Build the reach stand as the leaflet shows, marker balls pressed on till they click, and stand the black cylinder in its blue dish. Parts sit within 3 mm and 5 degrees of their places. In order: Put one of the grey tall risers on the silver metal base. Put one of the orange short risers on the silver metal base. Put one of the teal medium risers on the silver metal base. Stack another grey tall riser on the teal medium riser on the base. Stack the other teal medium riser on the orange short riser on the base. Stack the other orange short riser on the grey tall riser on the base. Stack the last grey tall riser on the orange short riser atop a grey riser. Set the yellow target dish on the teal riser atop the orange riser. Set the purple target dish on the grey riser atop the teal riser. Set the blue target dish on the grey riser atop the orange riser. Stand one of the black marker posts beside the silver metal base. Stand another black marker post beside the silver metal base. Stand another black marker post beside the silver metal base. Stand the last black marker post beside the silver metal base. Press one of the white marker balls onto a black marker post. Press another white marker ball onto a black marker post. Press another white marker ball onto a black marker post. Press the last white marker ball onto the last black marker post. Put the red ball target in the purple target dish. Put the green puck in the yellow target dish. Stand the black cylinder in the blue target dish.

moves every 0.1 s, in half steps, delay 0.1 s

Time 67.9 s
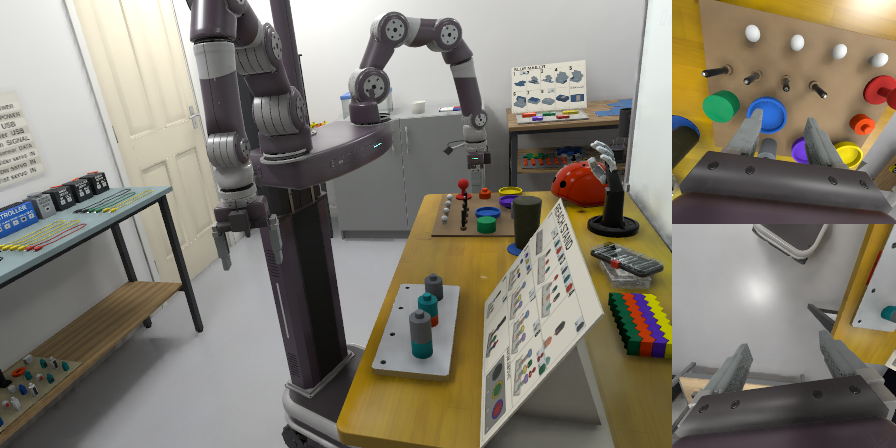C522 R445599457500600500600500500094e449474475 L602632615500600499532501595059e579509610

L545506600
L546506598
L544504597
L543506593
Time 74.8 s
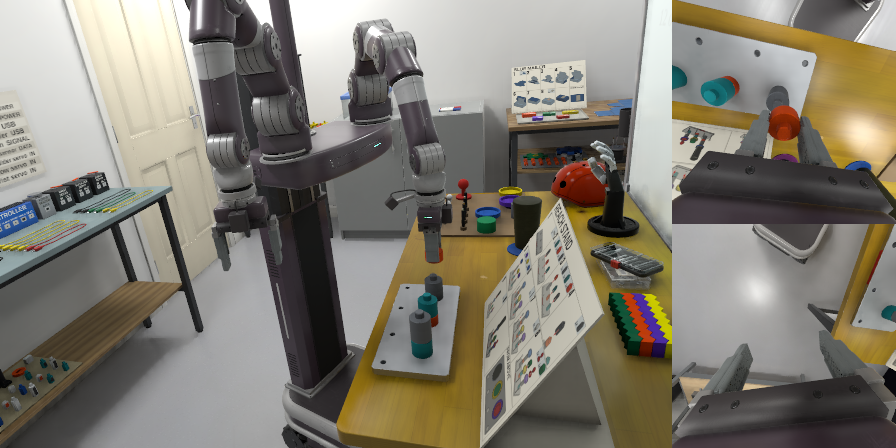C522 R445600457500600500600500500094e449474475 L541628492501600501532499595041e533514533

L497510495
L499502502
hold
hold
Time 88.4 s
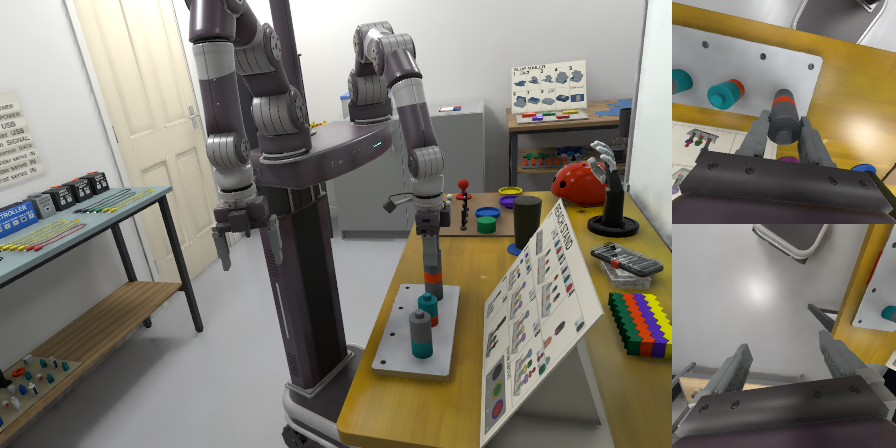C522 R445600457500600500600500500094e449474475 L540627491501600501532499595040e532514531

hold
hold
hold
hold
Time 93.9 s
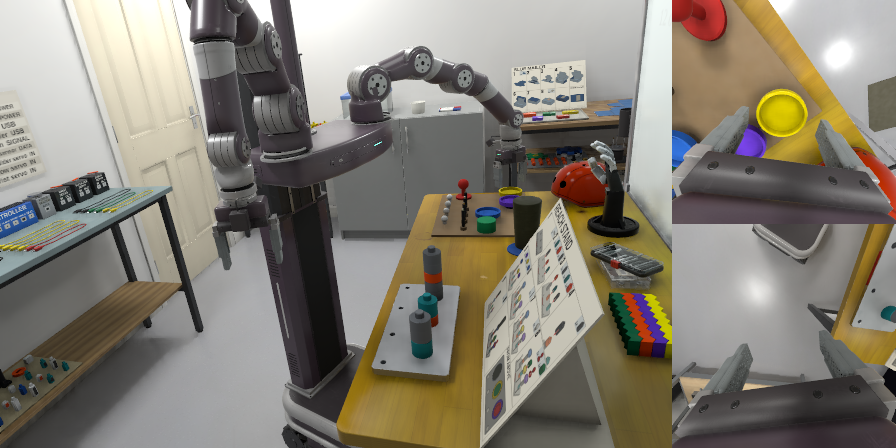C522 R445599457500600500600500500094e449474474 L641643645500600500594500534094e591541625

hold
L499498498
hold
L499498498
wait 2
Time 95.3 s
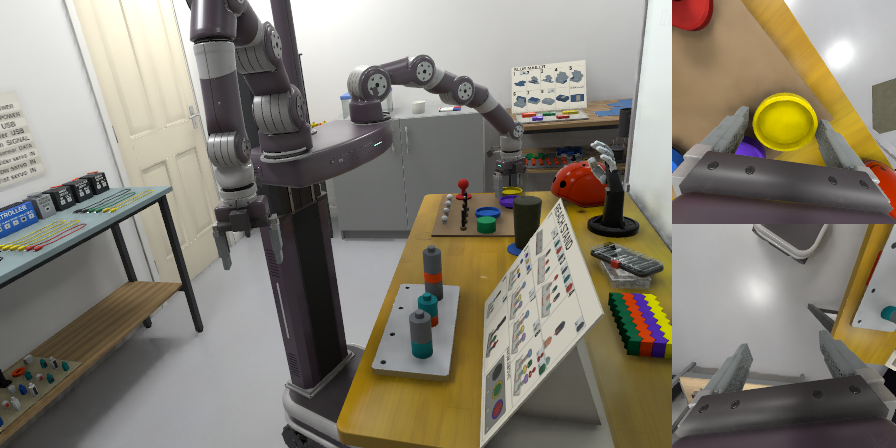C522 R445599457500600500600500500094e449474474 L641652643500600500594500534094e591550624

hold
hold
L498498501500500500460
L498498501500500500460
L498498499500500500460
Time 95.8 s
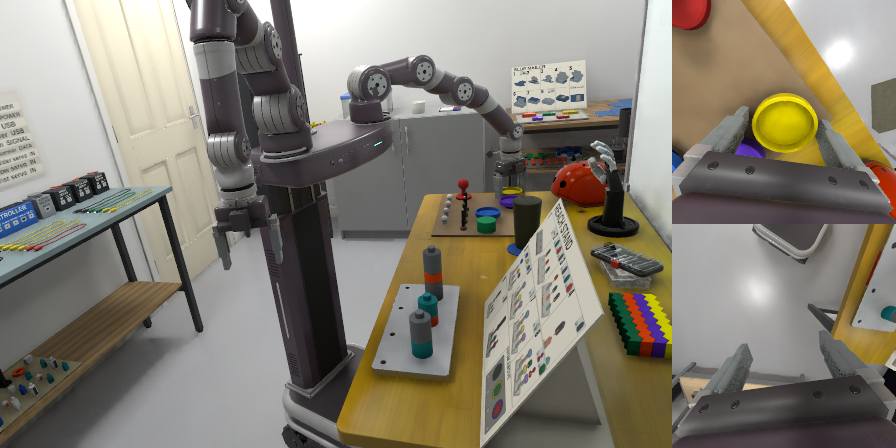C522 R445599457500600500600500500094e449474474 L641653643500600500594500534086e591551624

L498496499500500500490
L498484499500500500490
L498464499500500500490
L491442487
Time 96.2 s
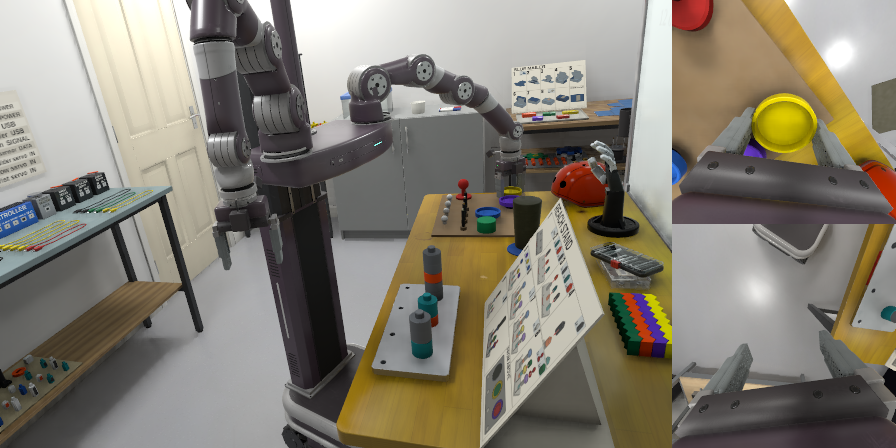C522 R445599457500600500600500500094e449474474 L641651643500600500594500534079e591549624

L477422469
Re499500502 L462426448500496500500e487402473
L452448433499488502500
L445470422497484503500
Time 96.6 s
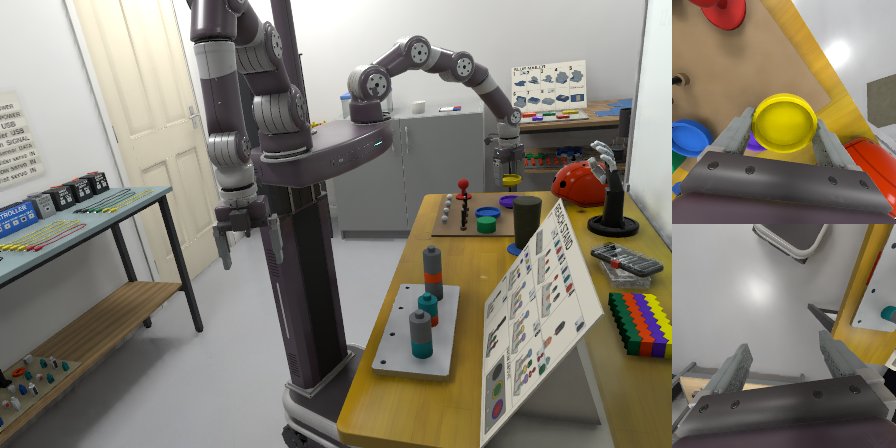C522 R445599457500600500600500500094e449474474 L637637637501600501594498535079e590530621

L440480415498484501500
L438484410499486502500
L438484408498486501500
L438484408498486501500
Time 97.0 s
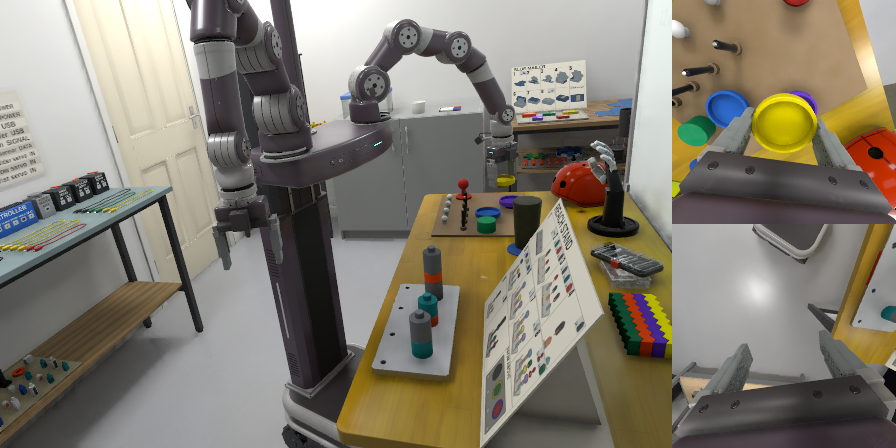C522 R445599457500600500600500500094e449474474 L624632619501600501589498546079e585517611

L436486410497486503500
L436486410497486503500
L438486410498488501500
L438484410498488501500
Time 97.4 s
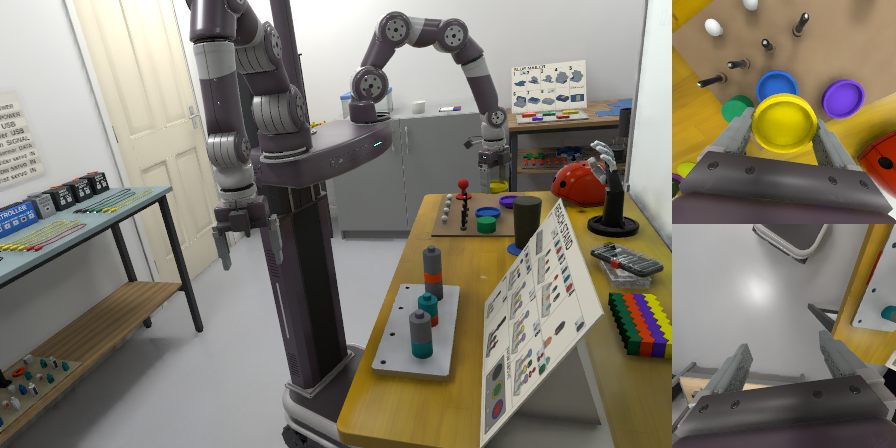C522 R445599457500600500600500500094e449474474 L611629599501600501583499556079e580508598

L438484410498486501500
L438486410498486501500
L438486408498488501500
L440484409498488501500e458486441
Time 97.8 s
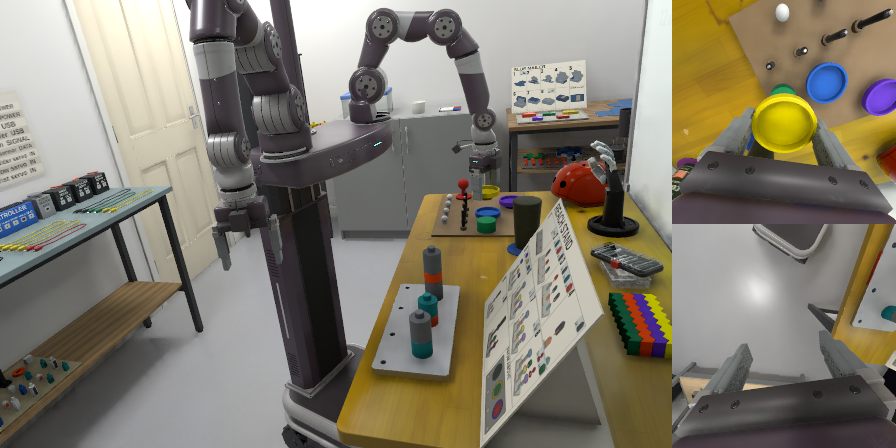C522 R445599457500600500600500500094e449474474 L597625579501600501577499564079e574502584

L442484409498486501500
L441486407497486503500
L441484405497486503500
L443484407498486501500
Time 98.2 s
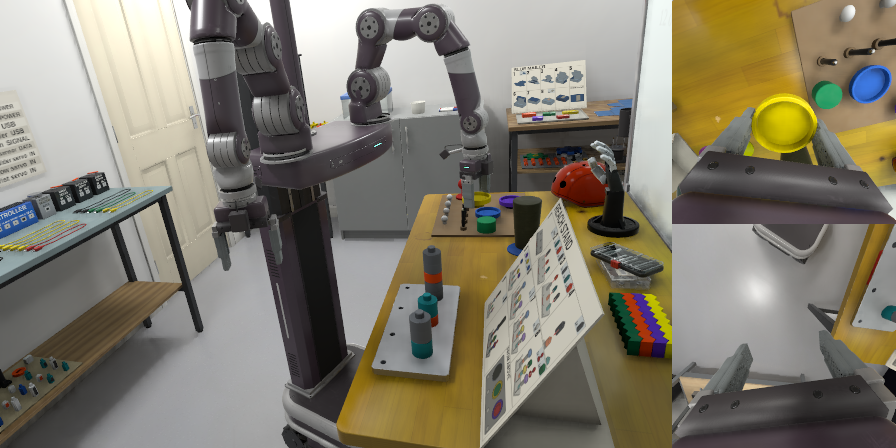C522 R445599457500600500600500500094e449474475 L585622559501600501570499572079e564499571

L444484408498486501500
L445484406497486503500
L443484405497486503500
L443486407497486503500
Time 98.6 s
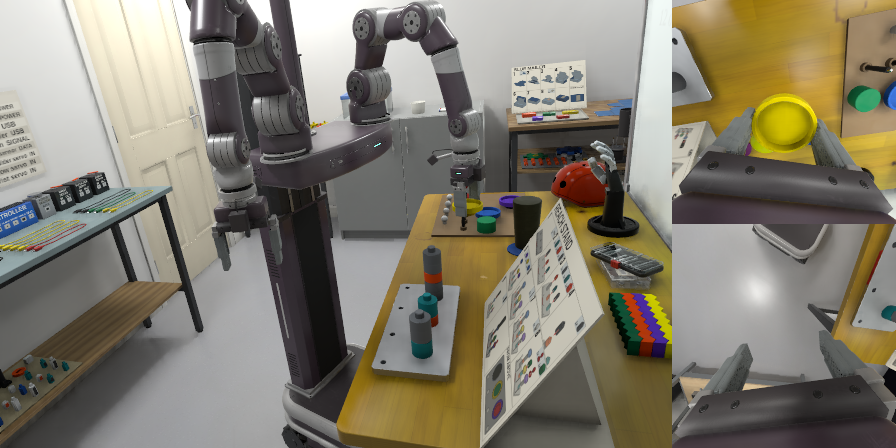C522 R445600457500600500600500500094e449474475 L573619538501600501561499579079e554497559

L444484408498486501500
L445484406498486501500
L445484406498486501500
L445484406497486503500
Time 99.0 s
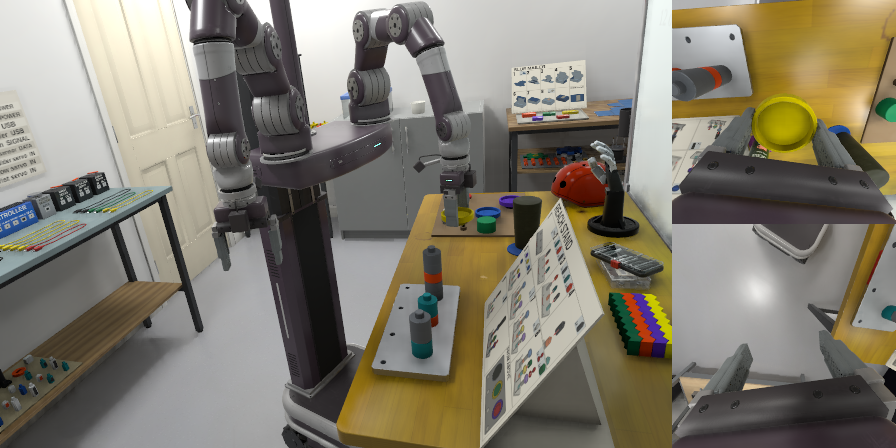C522 R445600457500600500600500500094e449474475 L561616517501600501552499585079e545498548

L444484408499488504500
L444484408499488502500
L445482406498486501500
L444486408498484501500
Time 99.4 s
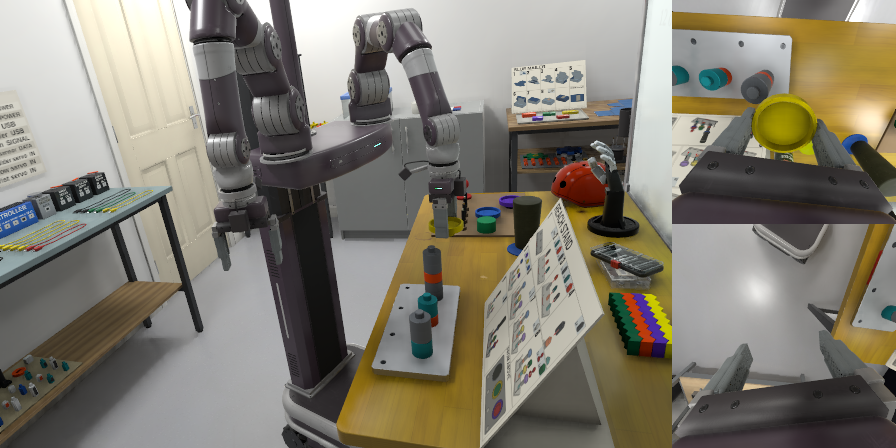C522 R445600457500600500600500500094e449474475 L549613496500600501544499590079e537501539

L447494413498482501500
L452514418498486501500
L455542423
L463560438
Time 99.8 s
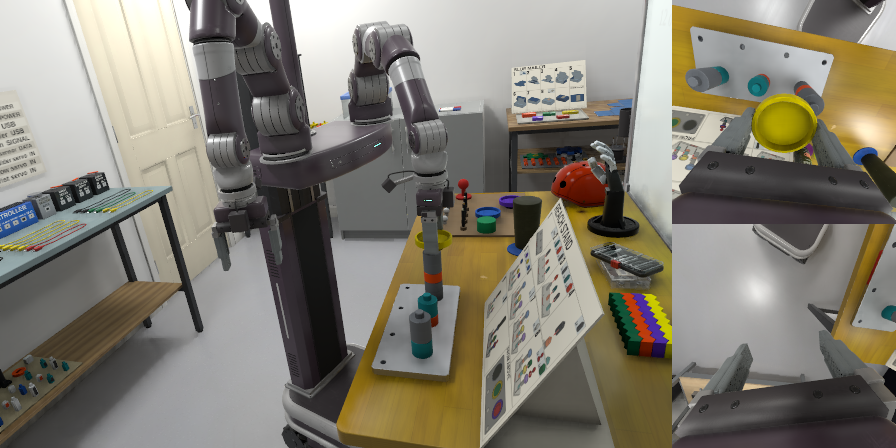C522 R445600457500600500600500500094e449474475 L538612477500600501533499595079e530511529

L476568460
L485558479
L491538489
L495518495
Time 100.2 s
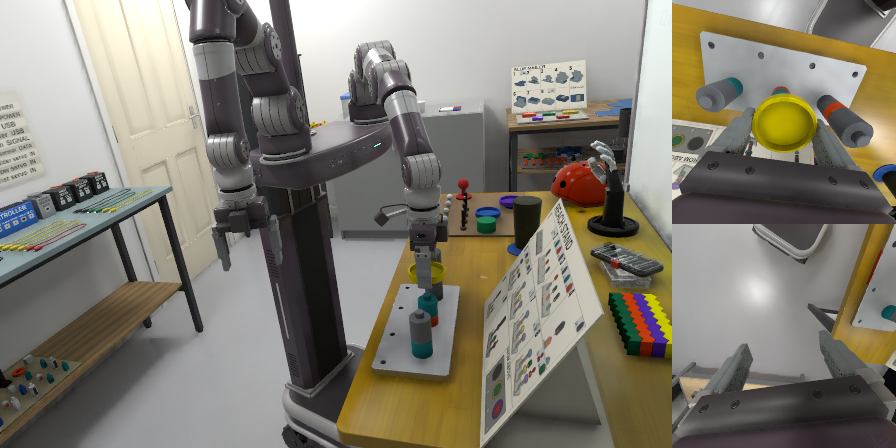C522 R445600457500600500600500500094e449474475 L532626467500600501532499595079e527528523

hold
L499500502
hold
hold
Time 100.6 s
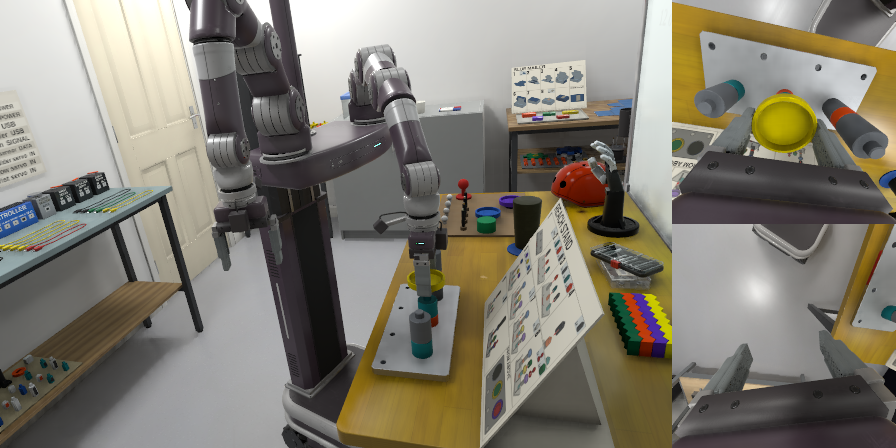C522 R445600457500600500600500500094e449474475 L531629465500600500532500595079e527531522

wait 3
L500498506
hold
hold
L499496502
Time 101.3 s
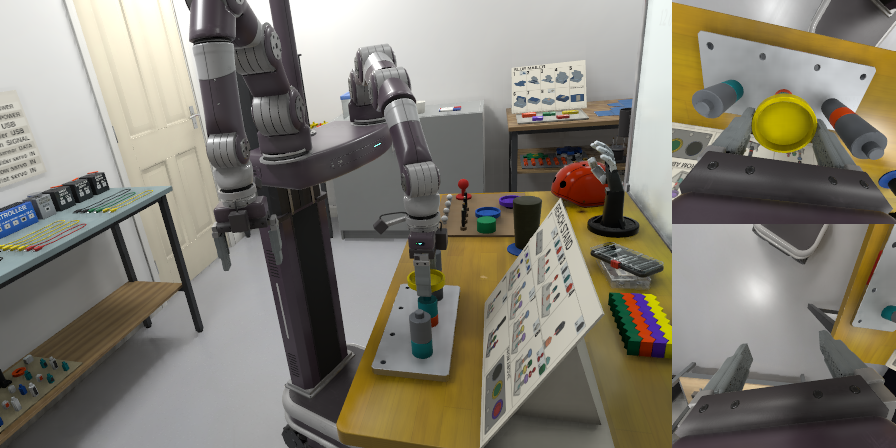C522 R445600457500600500600500500094e449474475 L532629466500600500532500595079e527531522

hold
L499500502
L499510502
L499518502
L499520502
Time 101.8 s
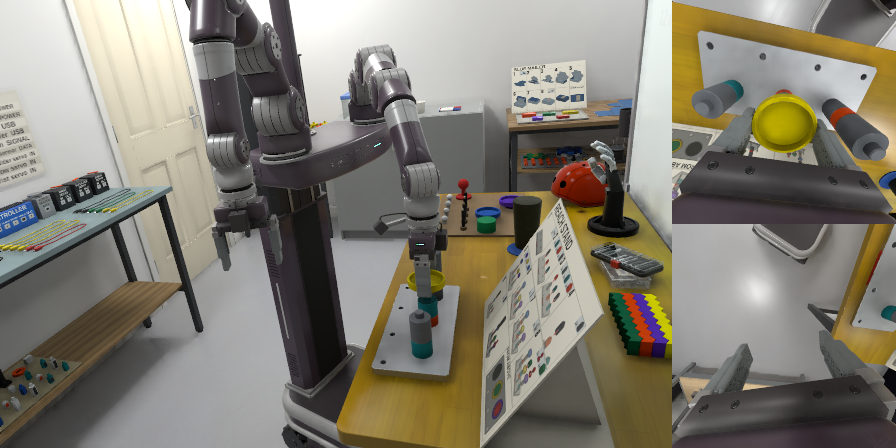C522 R445600457500600500600500500094e449474475 L532630466500600500532500595079e527532522

L500516500
L499516502
L499514504
L499506502
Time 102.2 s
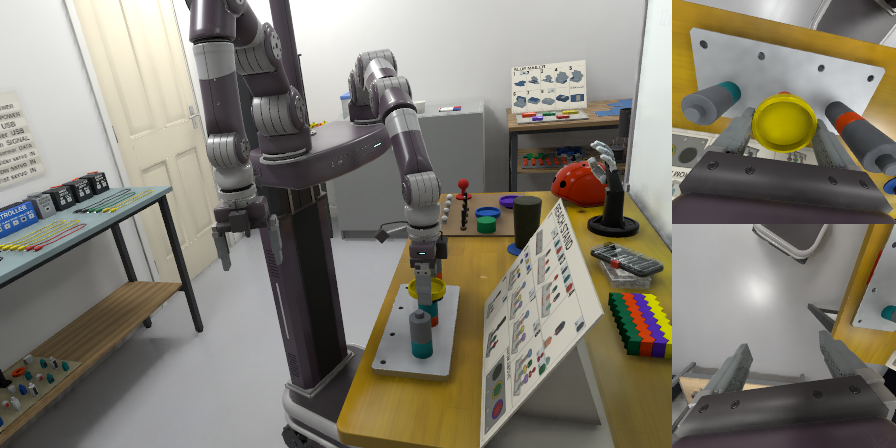C522 R445600457500600500600500500094e449474475 L532634466500600501532500595079e527536522

hold
hold
L499502502498500499516
hold
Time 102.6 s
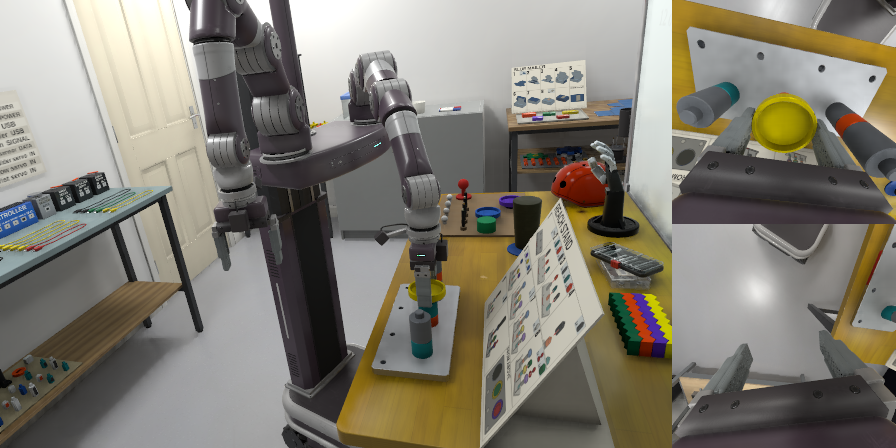C522 R445599457500600500600500500094e449474475 L531635466500600500532500595079e527537522

hold
hold
hold
hold
L501474502
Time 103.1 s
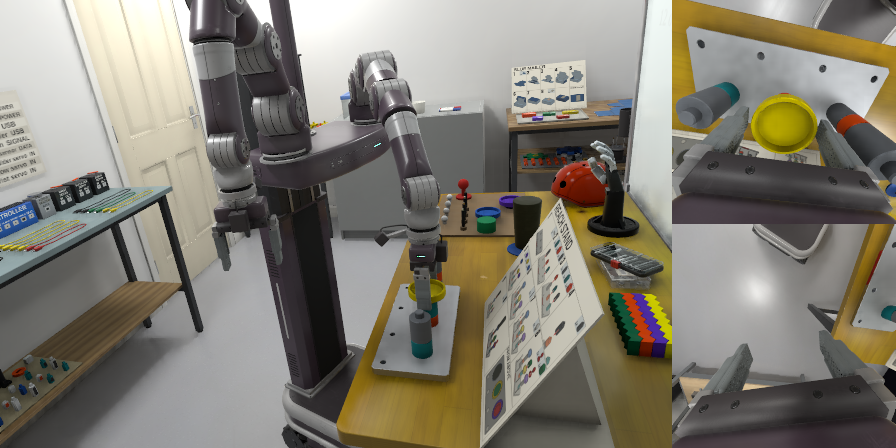C522 R445600457500600500600500500094e449474475 L531636466500600500532500595094e527537522

L503448505
L508422517
L515406529
L529416552
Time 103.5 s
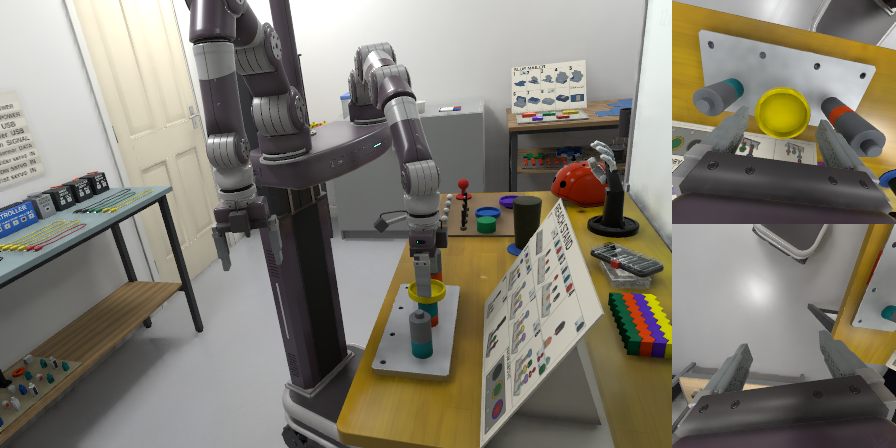C522 R445600457500600500600500500094e449474475 L532626467500600499532501595094e527527523

L544436572
L555462586
L559486593
L561500596504498499500
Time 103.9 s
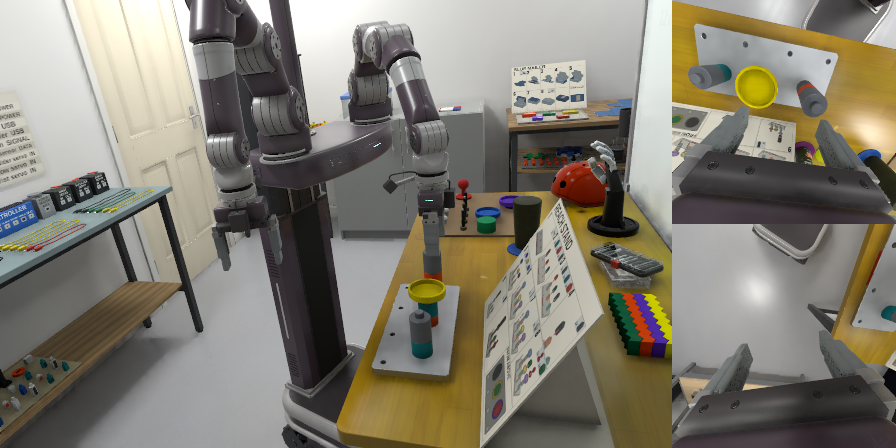C522 R445600457500600500600500500094e449474475 L541612481500600499532501595094e532507532

L561506596
L561508596
L561508596
L560508598
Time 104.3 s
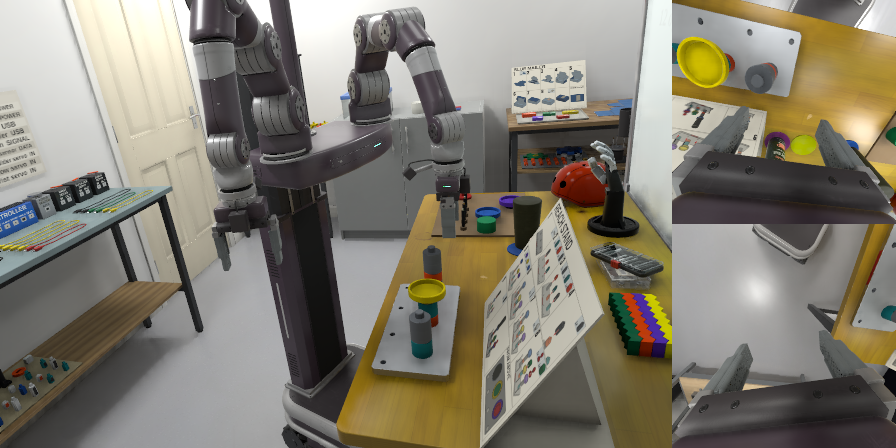C522 R445600457500600500600500500094e449474475 L554613501500600500532500595094e541500542

L562508598
L563508596
L561508596
L560508598
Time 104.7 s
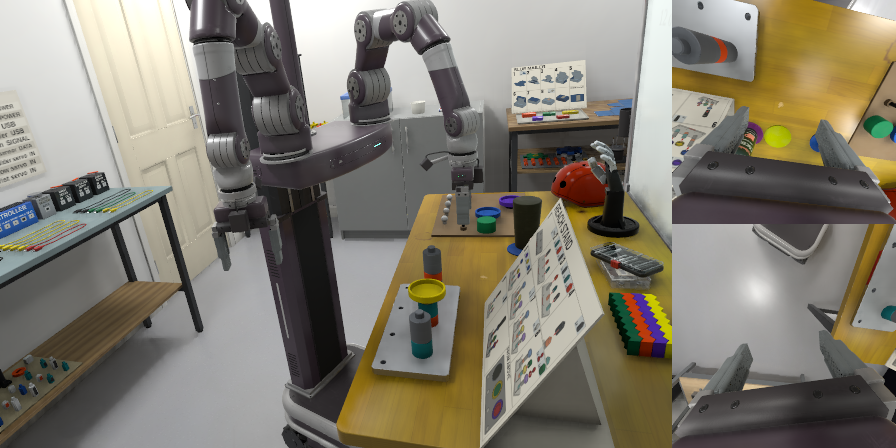C522 R445600457500600500600500500094e449474475 L568614521499600499532501595094e550496551

L561506596
L561508596
L563508596
L560508598
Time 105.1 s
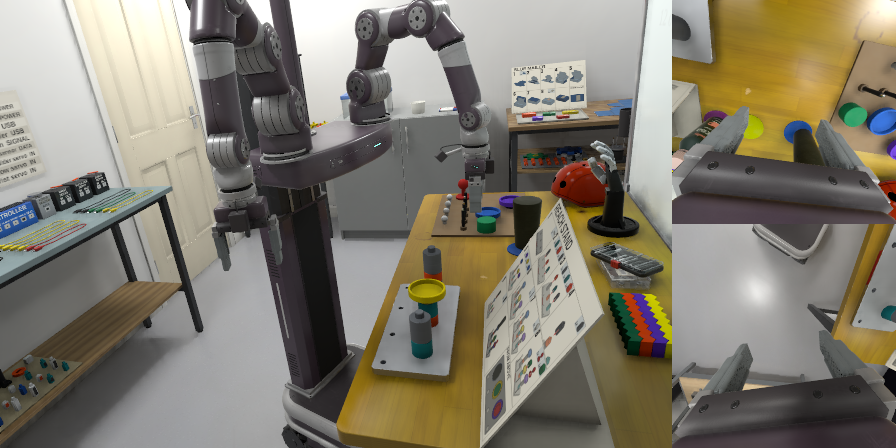C522 R445600457500600500600500500094e449474475 L581616542499600499532501595094e560495562

L560508598
L560508598
L562508598503500497500
Re501500498 L560508598e529516560
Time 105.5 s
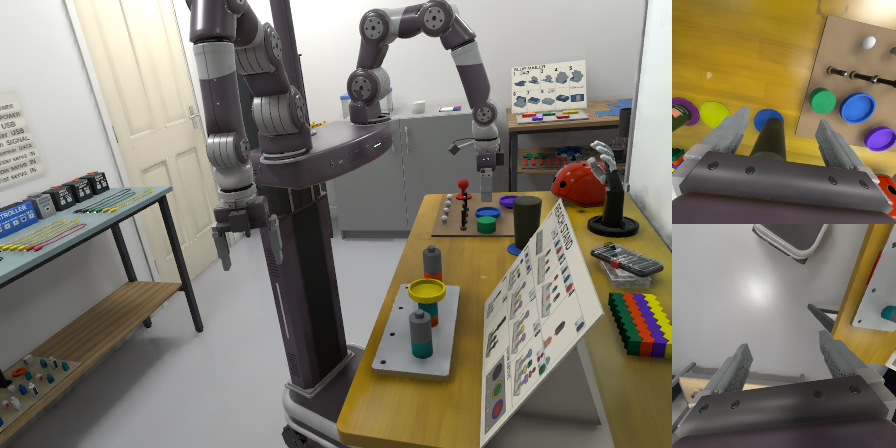C522 R445599457500600500600500500094e449474475 L594618562499600499532501595094e569497575

L561506596
L561506596
L561508596
L560508598
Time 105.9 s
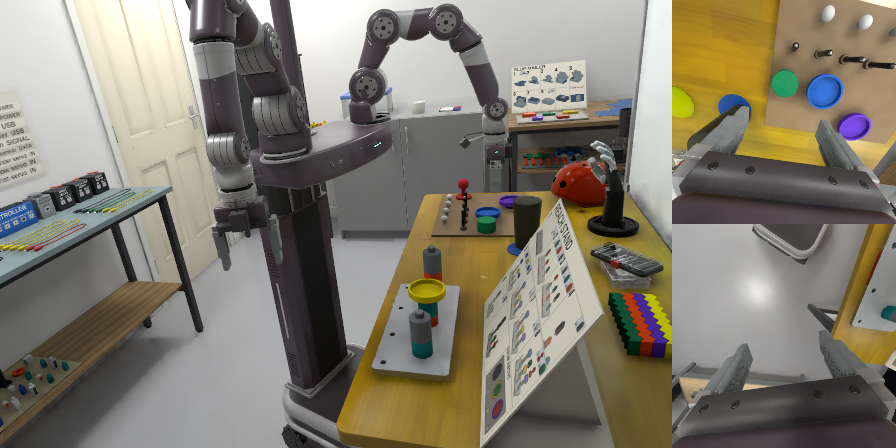C522 R445599457500600500600500500094e449474475 L608620583500600499532501595094e576500588

L560510598
L559518593
L556530590
L552548583
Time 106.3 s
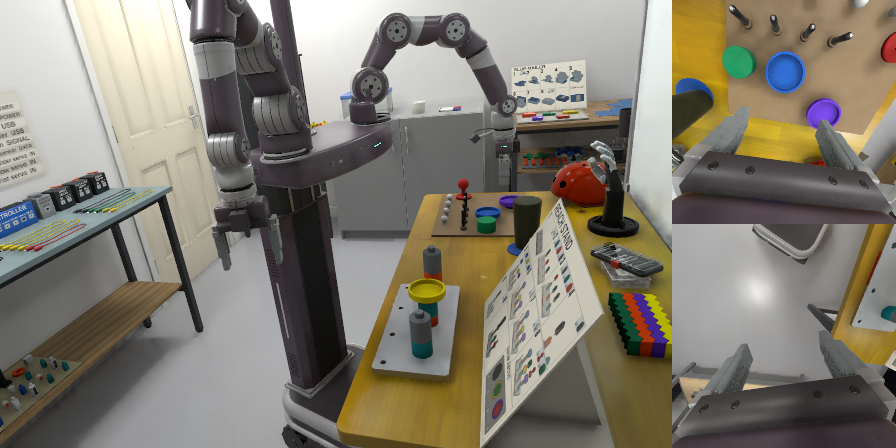C522 R445599457500600500600500500094e449474475 L621623603500600499532501595094e583507601

L546564573
L536568558
L525560544
L517542530
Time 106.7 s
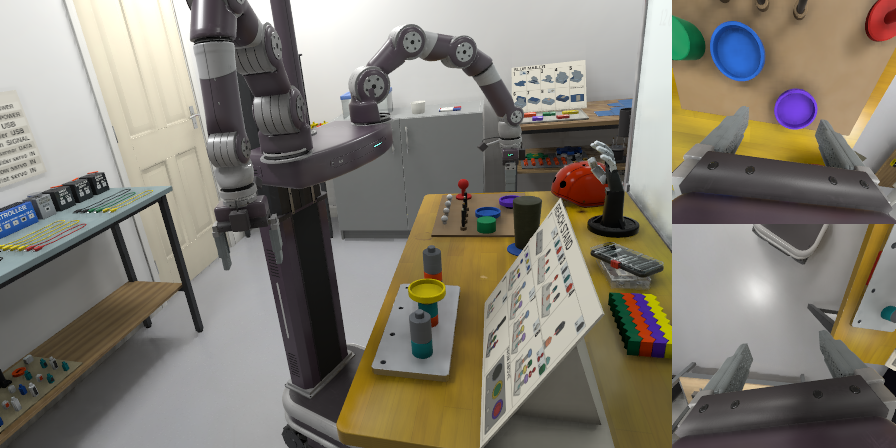C522 R445599457500600500600500500094e449474475 L631636618499600499531501595094e590523611

L508524517
L502510507
hold
L499500502
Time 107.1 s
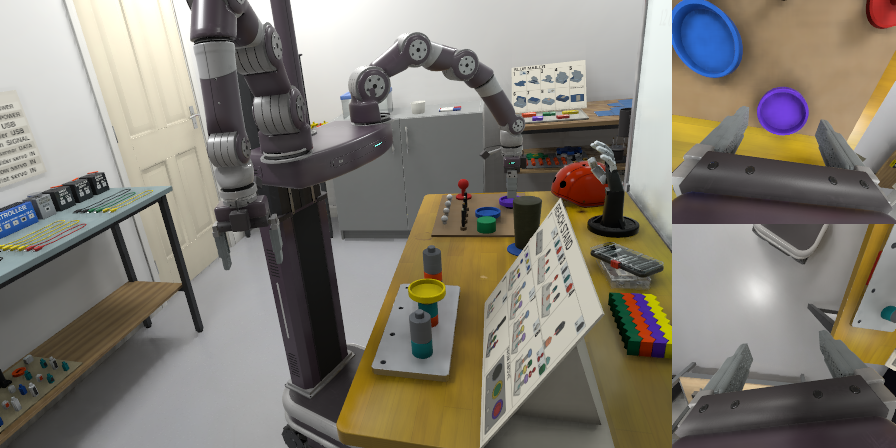C522 R445599457500600500600500500094e449474475 L634642623500600500532500595094e591531613

hold
hold
hold
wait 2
L499498498
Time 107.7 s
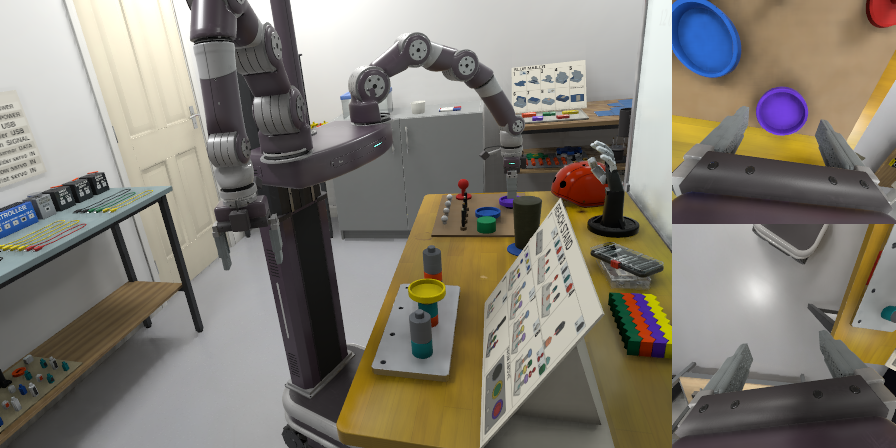C522 R445599457500600500600500500094e449474475 L634643623500600500532500595094e591531613

hold
hold
hold
L499512498
L499526496
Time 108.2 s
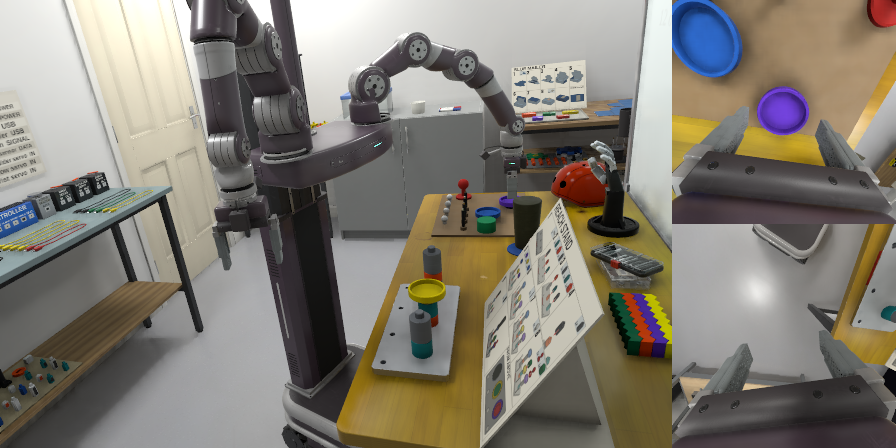C522 R445599457500600500600500500094e449474475 L634643622500600500532500595094e591531613

L499532498
L498534499
L498528499
L498516499
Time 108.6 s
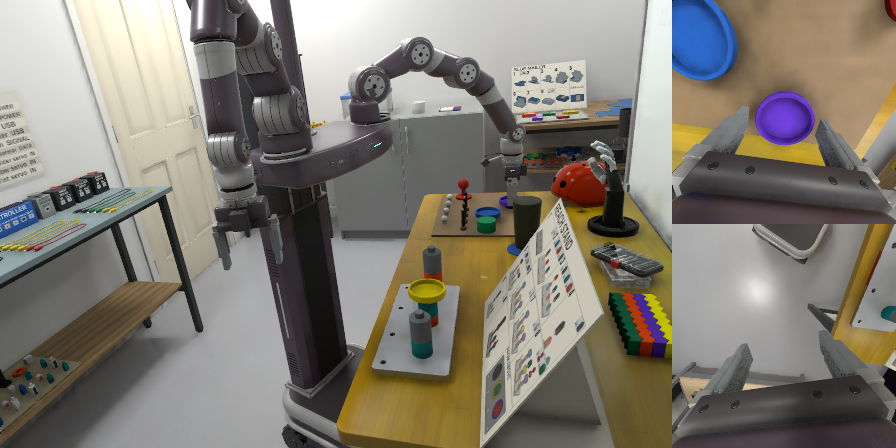C522 R445599457500600500600500500094e449474475 L634650622500600500532500595094e592537613

L500506500
hold
hold
L498498501500500500460
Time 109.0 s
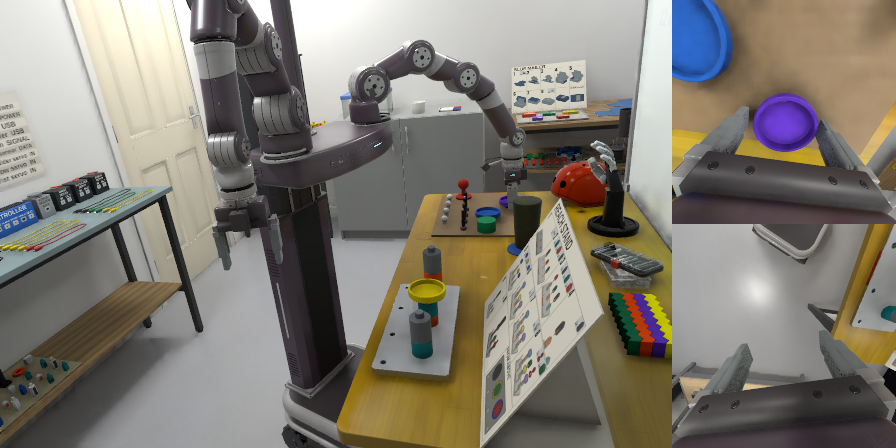C522 R445599457500600500600500500094e449474475 L634652622500600500532500595094e592540613

L498498501500500500460
L498498499500500500460
L498498499500500500490
L498494499500500500490
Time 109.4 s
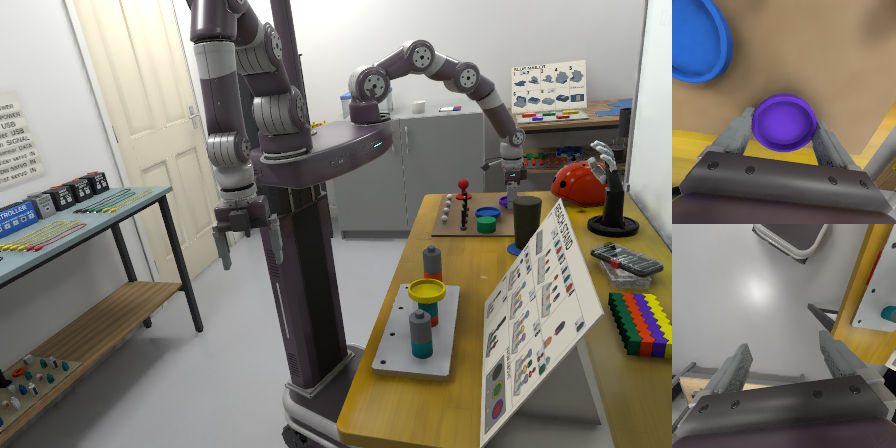C522 R445599457500600500600500500094e449474475 L634652621500600500532500595079e592540613

L496476499500500500490
L492458492
L476450466
L459452439
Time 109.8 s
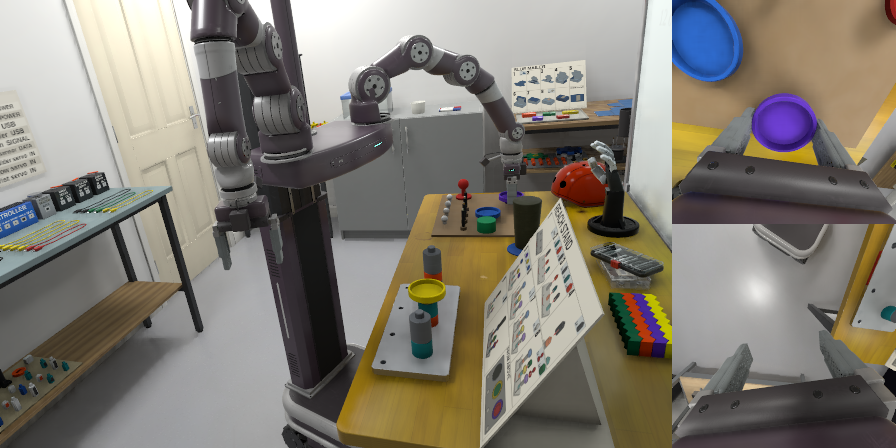C522 R445599457500600500600500500094e449474475 L632646620500600500532500595079e591534612

L447462421
L441472413
L439476413
L441478413
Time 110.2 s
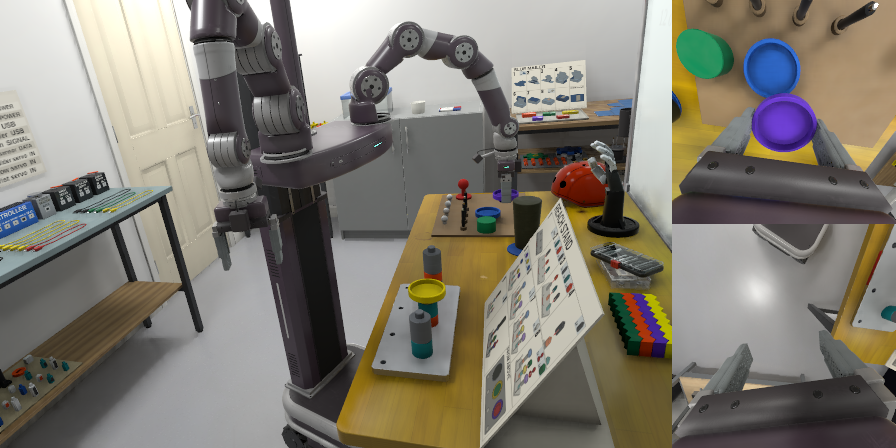C522 R445599457500600500600500500094e449474475 L621639602501600501531499595079e588521602

L441478413
L439478413
L439478413
L439478413e465476440
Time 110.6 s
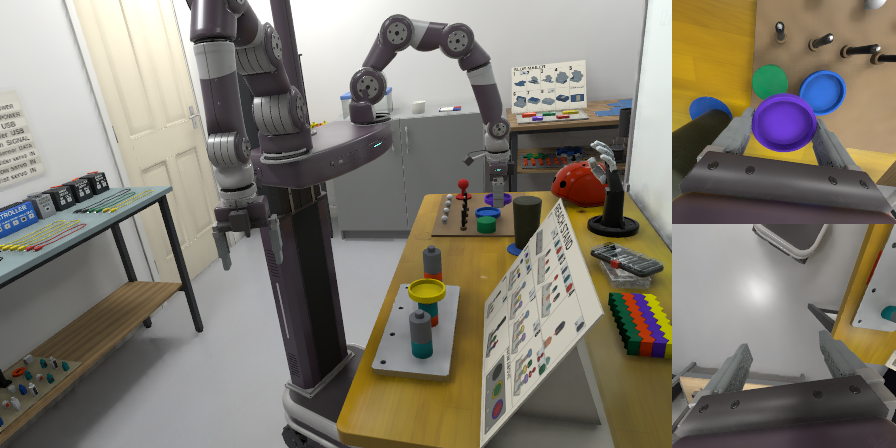C522 R445599457500600500600500500094e449474475 L608634583501600501531499595079e582512589

L441478413e458478443
L439478413e457478445
L439478413e458478443
Re499500498 L441480413e460480443
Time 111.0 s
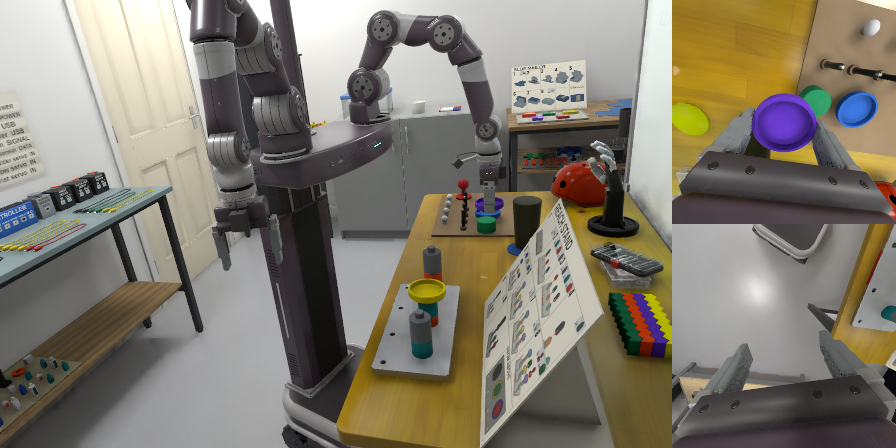C522 R445599457500600500600500500094e449474475 L595629564501600501531498595079e573507575

L441480413
L439478413
L439476413
L441478413
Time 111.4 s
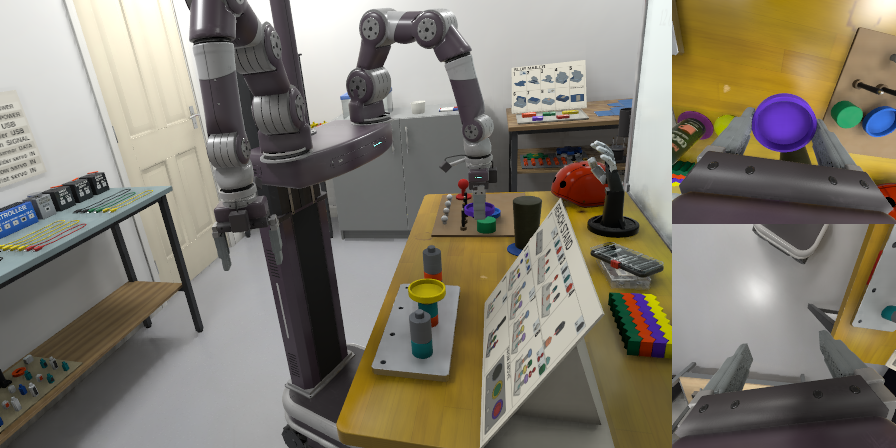C522 R445600457500600500600500500094e449474474 L582624544501600502531498595079e563502563

L441478413
L441478413
L441476413
L441478413497500503500
